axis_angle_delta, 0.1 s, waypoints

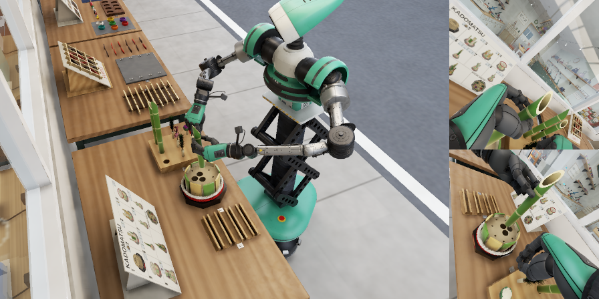R 486 -74 210, 1 1 -100, 87 50 1, 0, tips 15 41 123, 24 50 126, 6 50 125, -10 41 60, -21 40 55. L 563 55 300, 6 -99 -13, -99 -7 8, 21, tips 16 -27 124, 25 -63 126, 7 -63 125, -11 -43 56, -22 -42 51. Base. Camera 1095 1007 1241, -42 -61 -67, -82 57 0

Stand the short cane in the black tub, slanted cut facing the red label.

right position: -0.1 0.6 -0.5; rotation: -0.66 0.15 -0.74 0.6; gripper: 0.1; thumb: 0.1 0.2 0.0; index: 0.0 -0.2 -0.1; middle: 0.0 -0.1 0.0; ring: 0.0 0.0 0.0; little: 0.0 0.0 0.0
left position: 0.1 -0.7 -1.8; rotation: -0.48 -0.70 -0.53 4.2; gripper: 0.6; thumb: 0.2 -2.1 -0.7; index: -0.3 1.2 -0.4; middle: -0.1 0.9 -0.4; ring: 0.0 0.0 0.0; little: 0.1 0.1 0.1
base: 0.0 0.0 0.1
